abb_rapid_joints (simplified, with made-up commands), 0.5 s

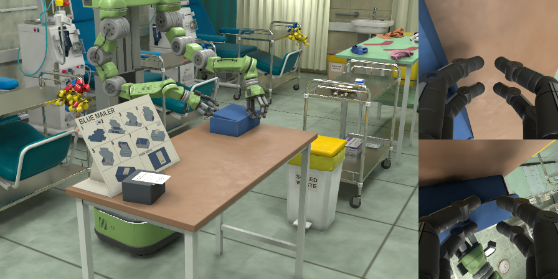R joints -17 -34 48 86 52 -54 -98, 511 47 74, 61 65 -45, -57 76 31, 18, tips 19 -16 145, 18 18 146, -18 18 147, -18 -22 148. L joints -8 44 17 37 32 -90 -147, 759 74 75, 38 -15 -91, 93 1 38, 12, tips 18 15 146, 18 -13 146, -18 -12 146, -18 15 147. Torso joints 680. Base. Camera 2085 -2027 794, -58 75 -32, 79 61 0
T_ROB_R: MoveAbsJ [-16.8,-34.3,48.1,85.9,51.8,-54.2,-97.7], v10, fine, tool0;
T_ROB_R: g_MoveTo 17.9;
T_ROB_R: Set_thumb [19.4,-16.2,145.3];
T_ROB_R: Set_index [18.4,17.7,146.2];
T_ROB_R: Set_middle [-18.4,18.0,146.7];
T_ROB_R: Set_ring [-18.4,-22.1,147.8];
T_ROB_L: MoveAbsJ [-8.5,44.2,17.2,37.2,31.7,-89.6,-146.6], v10, fine, tool0;
T_ROB_L: g_MoveTo 11.7;
T_ROB_L: Set_thumb [18.4,14.8,146.3];
T_ROB_L: Set_index [18.4,-13.0,146.2];
T_ROB_L: Set_middle [-18.4,-11.6,145.8];
T_ROB_L: Set_ring [-18.4,14.8,146.6];
Set_torso [680.3];
Set_base [0.0,0.0,0.0];

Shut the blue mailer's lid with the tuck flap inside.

T_ROB_R: MoveAbsJ [-16.6,-33.8,50.2,86.3,51.3,-56.9,-94.8], v50, fine, tool0;
T_ROB_R: g_MoveTo 21.3;
T_ROB_R: Set_thumb [17.5,-19.9,147.5];
T_ROB_R: Set_index [18.4,18.1,146.1];
T_ROB_R: Set_ring [-18.4,-24.8,147.6];
T_ROB_L: MoveAbsJ [-8.5,43.9,17.2,37.4,31.7,-89.7,-146.5], v10, fine, tool0;
T_ROB_L: g_MoveTo 15.4;
T_ROB_L: Set_thumb [18.4,14.3,146.2];
T_ROB_L: Set_index [18.4,-16.7,147.1];
T_ROB_L: Set_middle [-18.4,-19.2,147.9];
T_ROB_L: Set_ring [-18.4,14.7,146.7];
Set_base [0.0,-0.1,0.0];
